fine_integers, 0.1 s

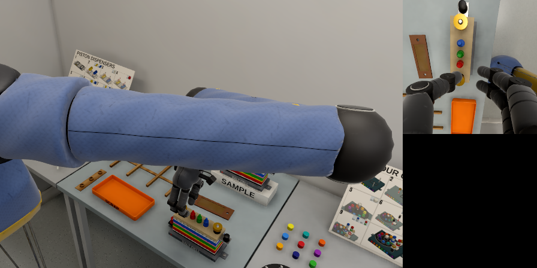R 497 -359 173, 0 0 -100, -100 1 0, 27, tips 0 -26 178, 15 23 178, -15 24 178. Base. Camera -131 -750 948, 72 41 -56, 54 -84 7
49734,-35922,17269,-22136,22247,3,2718,0,-2626,17784,1517,2317,17833,-1517,2368,17844,0,0,0

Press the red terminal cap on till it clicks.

49859,-32591,17912,-22878,21544,26,2632,0,-2524,17641,1517,2326,17827,-1517,2377,17839,6,-7,-5
